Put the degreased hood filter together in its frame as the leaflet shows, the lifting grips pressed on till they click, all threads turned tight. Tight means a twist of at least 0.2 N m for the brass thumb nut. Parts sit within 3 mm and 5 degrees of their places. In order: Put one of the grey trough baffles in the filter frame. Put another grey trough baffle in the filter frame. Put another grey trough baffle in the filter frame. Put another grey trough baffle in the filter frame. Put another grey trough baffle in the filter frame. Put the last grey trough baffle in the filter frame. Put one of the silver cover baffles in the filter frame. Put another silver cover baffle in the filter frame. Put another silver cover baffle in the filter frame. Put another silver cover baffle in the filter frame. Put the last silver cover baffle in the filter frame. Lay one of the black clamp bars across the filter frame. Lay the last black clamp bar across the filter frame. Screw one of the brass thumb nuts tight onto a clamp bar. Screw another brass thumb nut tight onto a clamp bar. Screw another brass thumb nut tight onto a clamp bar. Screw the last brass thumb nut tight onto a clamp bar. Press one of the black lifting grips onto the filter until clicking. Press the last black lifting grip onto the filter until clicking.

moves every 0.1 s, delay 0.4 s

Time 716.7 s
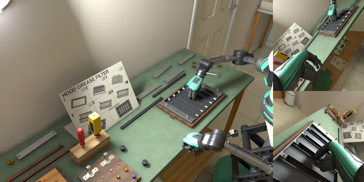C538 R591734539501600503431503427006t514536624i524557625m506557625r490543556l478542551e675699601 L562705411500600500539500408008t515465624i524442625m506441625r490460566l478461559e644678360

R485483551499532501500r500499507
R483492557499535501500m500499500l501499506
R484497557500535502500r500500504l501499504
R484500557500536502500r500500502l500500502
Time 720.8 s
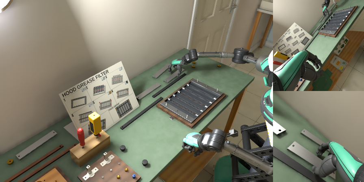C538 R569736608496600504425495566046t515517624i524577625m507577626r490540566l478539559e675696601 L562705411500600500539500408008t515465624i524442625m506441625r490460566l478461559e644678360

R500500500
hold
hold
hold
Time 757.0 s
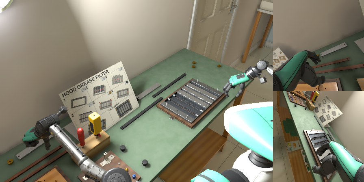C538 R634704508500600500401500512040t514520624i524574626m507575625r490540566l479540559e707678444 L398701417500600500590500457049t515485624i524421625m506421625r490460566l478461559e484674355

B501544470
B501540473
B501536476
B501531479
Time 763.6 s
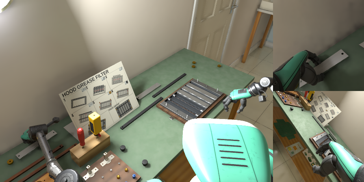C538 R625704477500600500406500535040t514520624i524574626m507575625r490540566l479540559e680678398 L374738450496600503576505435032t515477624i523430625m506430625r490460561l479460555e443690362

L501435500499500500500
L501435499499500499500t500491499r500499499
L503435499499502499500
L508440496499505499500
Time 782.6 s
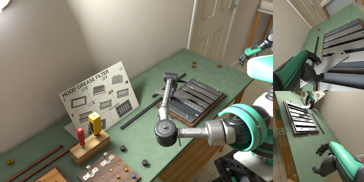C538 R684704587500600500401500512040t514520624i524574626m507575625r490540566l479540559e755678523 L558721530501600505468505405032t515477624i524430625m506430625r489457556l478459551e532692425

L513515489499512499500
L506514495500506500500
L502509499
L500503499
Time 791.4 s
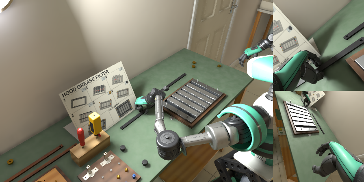C538 R684704587500600500401500512040t514520624i524574626m507575625r490540566l479540559e755678523 L512740512500600500572500431023t515472624i524434625m506435625r490460566l479461560e532691408

Lt500500499i500504500m500500499
Lt500495499i499501500m500503499r500500499
Lt500491498i499502499m500505498r500500497l500499498
L500500500t500489498l501500497
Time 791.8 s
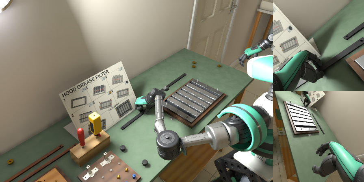C538 R684704587500600500401500512040t514520624i524574626m507575625r490540566l479540559e755678523 L512740512500600500572500431016t515470625i524439625m506440626r490460566l479461560e532691408

Li500503498m499505498r500500497l501500497
Lr500500497l501500497
L500499500i499504499r500500497
L500494500m500505498r500500497l500500498
L501485501501500500500
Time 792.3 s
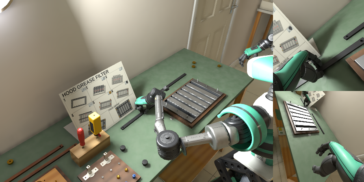C538 R684704587500600500401500512040t514520624i524574626m507575625r490540566l479540559e755678523 L512740512500600500572500431014t515469625i524440625m507440626r490460564l479461558e532691408

L504471503r500499497l500499498
L511462506
L526463515
L541472524r499499499l500499499
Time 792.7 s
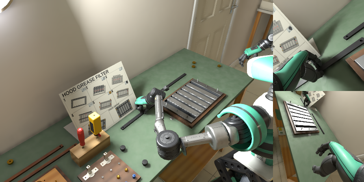C538 R684704587500600500401500512040t514520624i524574626m507575625r490540566l479540559e755678523 L512739512500600499572500431014t515469625i523439625m506440626r490460560l479461555e532691408

L550483531
L553491532e502505543
L554497532r500498499e504504544
L554498531500501499500
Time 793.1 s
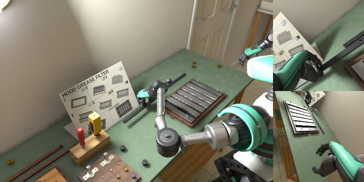C538 R684704587500600500401500512040t514520624i524574626m507575625r490540566l479540559e755678523 L516726514500600500572501431014t515469625i523440625m506440626r490459558l479460553e532689412

L553500531
L553499532
L554500532
L553501531e522500547
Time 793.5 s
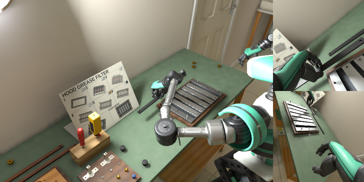C538 R683704587500600500401500512040t514520624i524574626m507575625r490540566l479540559e755678523 L537722527499600500572501431014t515469625i523440625m506440626r490458557l478459552e532691428

L548501528
L540502524501501500500
L528504515
L515505508
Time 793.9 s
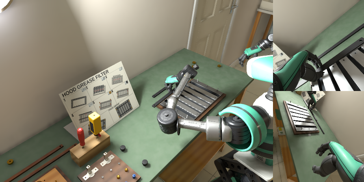C538 R683704587500600500401500512040t514520624i524574626m507575625r490540566l479540559e755678523 L559722540500600500572500430014t515469625i523440625m506440626r490457557l478459552e538694448

L506503503
hold
hold
hold
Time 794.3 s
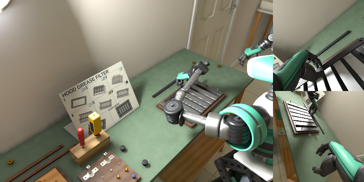C538 R684704587500600500401500512040t514520624i524574626m507575625r490540566l479540559e755678523 L575723549500600500571500430014t515469625i523440625m506440626r490457557l478459552e546694462

L499501500
L499503500500501500500
L499504500498501500500
L499504500497501499500
L499502501498501499500
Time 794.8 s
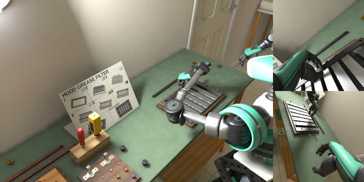C538 R684704587500600500401500512040t514520624i524574626m507575625r490540566l479540559e755678523 L577724550500600500571500430014t515469625i523440625m506440626r490457557l478459552e547695463

hold
hold
hold
hold
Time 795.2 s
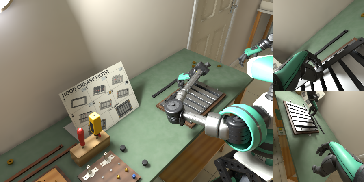C538 R684704587500600500401500512040t514520624i524574626m507575625r490540566l479540559e755678523 L576725550501600498571498429014t515469625i523440625m506440626r490457557l478459552e547695463

L500499499
hold
L500499499
L501501499
L501503499
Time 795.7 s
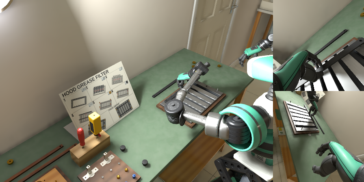C538 R684704587500600500401500512040t514520624i524574626m507575625r490540566l479540559e755678523 L576725551501600498570498429014t515469625i523440625m506440626r490457557l478459552e547695463

L500505499
L500505500
L500505500
L500505500
L500505500
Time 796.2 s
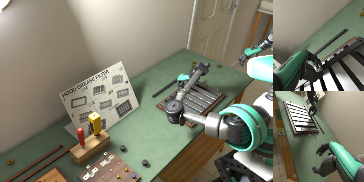C538 R684704587500600500401500512040t514520624i524574626m507575625r490540566l479540559e755678523 L577726550501600498570498429014t515469625i523440625m506440626r490457557l478459552e547696463

L500506500
L500506500
L500506499
L500503499
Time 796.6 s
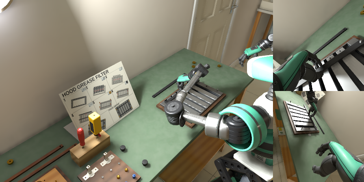C538 R684704587500600500401500512040t514520624i524574626m507575625r490540566l479540559e755678523 L577729550501600498570498429014t515469625i523440625m506440625r490457557l478459552e547697462

L500502500
L500502500
L500502500
hold
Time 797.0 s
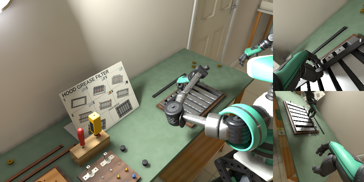C538 R684704587500600500401500512040t514520624i524574626m507575625r490540566l479540559e755678523 L577731550501600498570498429014t515469625i523440625m506440625r490457557l478459552e547698462

hold
R494500499500501500500t501503500i500496499m500498500 L500500499t501493498i500503499m500503499
R485502499500502500500t501504500m500495500 Lt500498500i500501500m500501500
R470504498500504500500t500501500i500499500m499500500 Lt500501500i500499500m500499500
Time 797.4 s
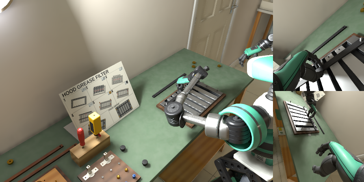C538 R684704587500600500401500512040t514520624i524574626m507575625r490540566l479540559e755678523 L577732550501600498570498429014t515469625i523440625m506440626r490457557l478459552e547698462

R457505497500506500500t500505499i500498500m500499500r500500499 L500499500t500501500i500499500
R445507496500508500500t500501500i500499500m500498500r500501500 L500494500t500502500i500498500m500498500
R438508495500509500500t500503500m500498500 L499487499500501500500t500503500i500498500m500498500e497491501
R434508495501509500500t500506499i500497500m500496499r500500498l500500498 L493475493500504501500t500505500i500495500m500494500r500501501l500500501
R434508495501509501500t500501500i500499500m500499500r500499500l500499500 L485469484500507501500t500505500i500494500m500494500r500502503l500500503
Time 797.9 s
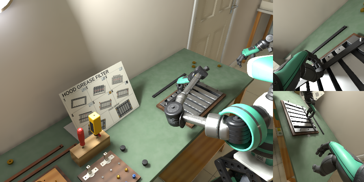C538 R678705587500600500401500515035t515522624i524571625m506572625r490540566l479540559e753681525 L577732550501600498570498429016t515470625i524439626m506439626r490457557l478459552e547699462

R434508495501509501500t500497500r500500501l500499501e457514523 L473471472500513500500t500503499r500501503l500501503
R434509494501509500500t500496501i500501500m500501501 L464479461500518500500t500501499m500498499r500501506l501503504
R434508494501509500500 L457485455500521500500r500501505l501502503
R434509495500510500500 L457488453500522500500r500501505l501501503
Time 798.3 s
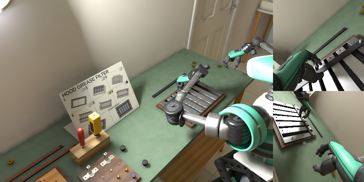C538 R654708585501600499404501527029t515526624i524569625m506570625r490541565l479540559e741691536 L576727549500600498568498427022t515473625i524436625m506436626r490457557l478459552e546696461

R435509496501510500500 L457489454500522500500r500500502
R435510496501510500500 L457489454500521500500r500500502
R435510495501509501500 L457489454500521499500r500500501l500500501
R435509495501509501500e443496501 L457488454500522499500
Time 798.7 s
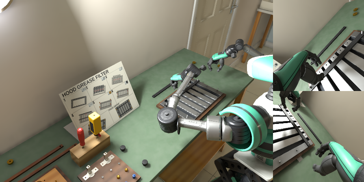C538 R628712583500600499408501539031t515524624i524569625m506570625r490540566l479539559e721696545 L563718536499600498550499414030t515476624i524431625m506431625r490460563l479462557e535692442

R435509496501510500500 L456488454500522499500l500499501
R435509497501510500500 L456489454500521500500
R435511496501510500500 L456489455500521500500
R438513496502509501500 L457489455500521499500
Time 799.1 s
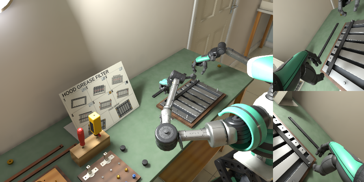C538 R601715582500600499414501551031t515524625i524569625m506570625r490540566l479539560e698698548 L545714517499600499522499403030t515476624i524431625m506431625r490460566l479462559e531688414

R450522497502507501500 L460490459500520499500
R465529499501505501500 L466492464500517499500
R483529501 L476494475499512500500
R495522501501502500500 L486496484499508500500
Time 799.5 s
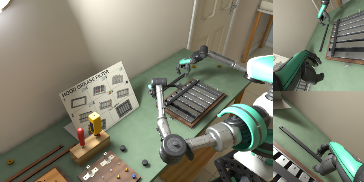C538 R575719580501600499422501562031t515524625i524569625m506570625r490540566l479539560e673694545 L528709499498600500492500400030t515476624i524431625m506431625r490460566l479461559e535681394

R501512502501501500500 L494498493
L498499497
R501500500
hold
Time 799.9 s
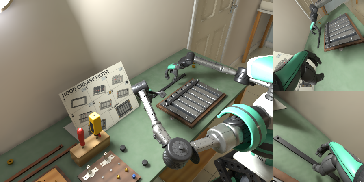C538 R558728578500600499427501568031t515524625i524569625m506570625r490540566l479539560e657694537 L514706484500600501469501405030t515476624i524431625m506431625r490460566l479461560e537678388

hold
R501501501
R501502501
R501504501
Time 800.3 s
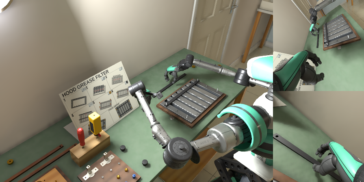C538 R559731579500600500427500568031t515524625i524569625m506570625r490540566l479539560e657695536 L512705482500600501466500406030t515476624i524431625m506431625r490460566l479461560e537678388

R501504501
R501504502500501500500
R501504502
R501504501
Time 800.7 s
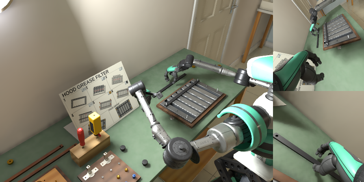C538 R559732579500600500427500569031t515524625i524569625m506570625r490540566l479539560e657695536 L512705482500600500466500406030t515476624i524431625m506431625r490460566l479461560e537678388

R501505500
R501505500
R500506500
R500506500
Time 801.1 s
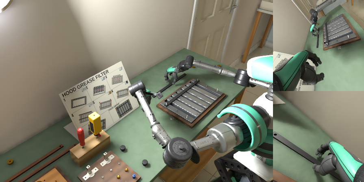C538 R559734579500600500428500569031t515524625i524569625m506570625r490540566l479539560e657696536 L512705482500600500466500406030t515476624i524431625m506431625r490460566l479461560e537678388

R500506500
R500505500
R500505500
R500506499
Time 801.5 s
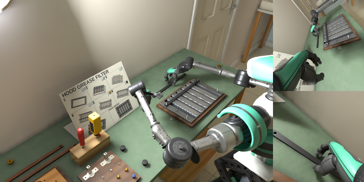C538 R559736580500600500428500569031t515524625i524569625m506570625r490540566l479539560e658697536 L512705482500600500466500406030t515476624i524431625m506431625r490460566l479461560e537678388

R500500500
hold
R500500500
hold
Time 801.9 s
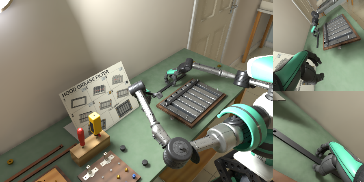C538 R559738580500600500428500569031t515524625i524569625m506570625r490540566l479539560e658698536 L512705482500600500466500406030t515476624i524431625m506431625r490460566l479461560e537678388

hold
hold
Rt500502500m500498500
Rt500506500i500496500m500495500
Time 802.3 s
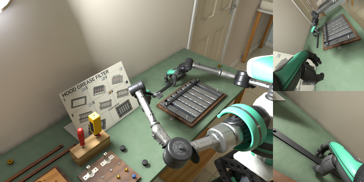C538 R559738580500600500428500569031t515524625i524569625m506570625r490540566l479539560e657698536 L512705482500600500466500406030t515476624i524431625m506431625r490460566l479461560e537678388

Rm500495500
Rt500506500i500496500m500494500
Rt500505500i500496500m500494500
Rt500506500i500496501m500494500
R500500500t500506499i500496500m500494499
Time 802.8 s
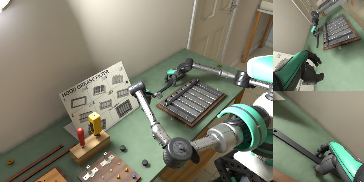C538 R559738579500600500428500569025t515527625i524567625m506567626r490540566l479539560e658698536 L512705482500600500466500406030t515476624i524431625m506431625r490460566l479461560e537678388

Rt500501499i500494500m500500499
Ri500493500m500500499
Rt501507498i500498499m500496498
Rt501513497i499498498m500494498r500500497l500501498
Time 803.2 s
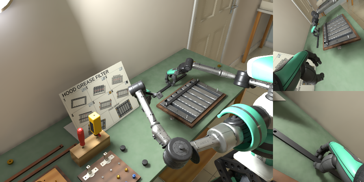C538 R559738579500600500428500569016t515531625i524563626m507561626r490540566l479539560e658698536 L512705482500600500466500406030t515476624i524431625m506431625r490460566l479461560e537678388

Ri499498498l501500497
Rr500500497l501501497
Ri499496499r500500497l501501497
Rr500500497
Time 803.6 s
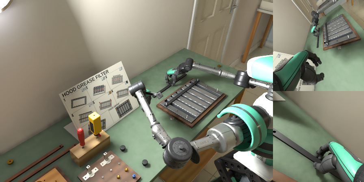C538 R559738579500600500428500569015t515530625i524560626m507560625r490540566l479539559e658698536 L512705482500600500466500406030t515476624i524431625m506431625r490460566l479461560e537678388

R500495500
R500488500m499494498r500500497l500500498
R502474497
R507462492
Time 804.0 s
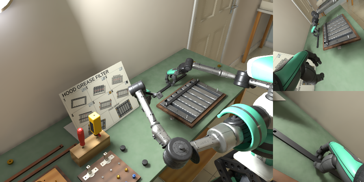C538 R559738579500600500428500569014t515532625i524561625m507560625r490540562l479540555e658698536 L512705482500600500466500406030t515476624i524431625m506431625r490460566l479461560e537678388

R517459478500500501500t501510498r499501498l500501498
R528468461
R538481450499500500500e539512516
R541490445t500510497r500502499e538513512
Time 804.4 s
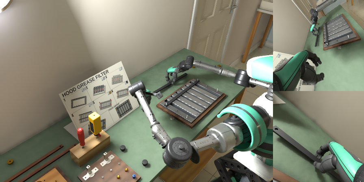C538 R560732579500600500428500569014t515532625i524561626m506560626r491540559l479540553e658697536 L512705482500600500466500406030t515476624i524431625m506431625r490460566l479461560e537678388

R542497444498500499500e535514508
R542499443e530514504
R542500444e526512502
R542500444e522510501
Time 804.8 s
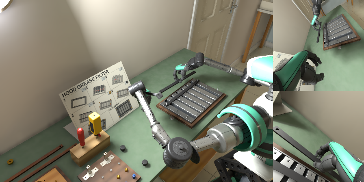C538 R572720563498600501428498569014t515532625i524561626m506560626r490541557l479541552e670698542 L512705482500600500466500406030t515476624i524431625m506431625r490460566l479461560e537678388

R539502448e518510500
R535504453498501499500e513509499
R526506466
R516508479
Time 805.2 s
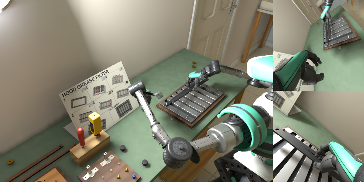C538 R589720541498600501428498570014t515532625i524561626m506560626r490543557l479541551e683704545 L512705482500600500466500406030t515476624i524431625m506431625r490460566l479461560e537678388

R507506491
hold
hold
R500500499
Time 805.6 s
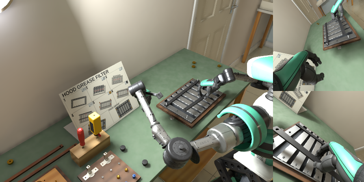C538 R601722525498600500429499570014t515532625i524561626m506560626r490543557l479541551e690707544 L512705482500600500466500406030t515476624i524431625m506431625r490460566l479461560e537678388

hold
R500500500500499500500
R500500501500498500500
R501501502501497499500
R501503502503496497500
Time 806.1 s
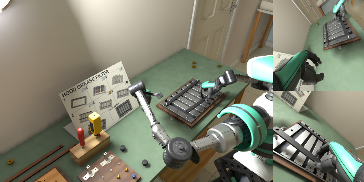C538 R602723524499600499429500570014t515532625i524561626m506560626r490543557l479541551e690709544 L512705482500600500466500406030t515476624i524431625m506431625r490460566l479461560e537678388

R500504501503496496500
Rt499510498
R500500500
R501499500501500500500
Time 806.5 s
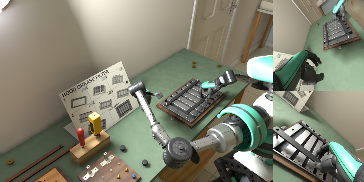C538 R603723524500600500427500568014t515532625i524561626m506560626r490543557l479541551e691708544 L512705482500600500466500406030t515476624i524431625m506431625r490460566l479461560e537678388

hold
hold
R499499500500501500500
R499499500499502500500
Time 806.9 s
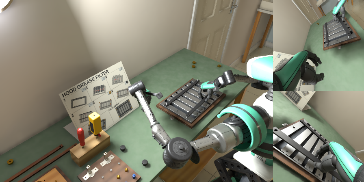C538 R602724524503600502425501566014t514532625i523561626m506560626r490543557l479541551e690708544 L512705482500600500466500406030t515476624i524431625m506431625r490460566l479461560e537678388

R499499501498503498500
R499499501497503496500
hold
hold
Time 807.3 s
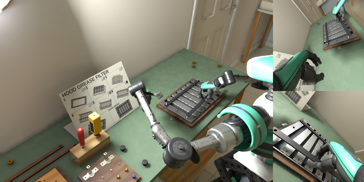C538 R602724524503600503425500567014t514532625i523561626m506560626r490543557l479541551e690708544 L512705482500600500466500406030t515476624i524431625m506431625r490460566l479461560e537678388

hold
R500500500499500500500
hold
R501500500
